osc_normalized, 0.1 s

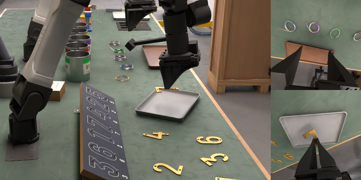R 429 -156 914, 19 -1 -98, 40 91 6, 8. L 398 297 970, 6 -2 -100, 6 100 -2, 75. Camera 140 -1254 1337, 17 92 -36, 98 -17 2

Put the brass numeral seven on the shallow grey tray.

[0.008, 0.010, -0.017, 0.000, 0.000, 0.000, 1.00, 0.000, 0.000, 0.000, 0.000, 0.000, 0.000, -1.00]
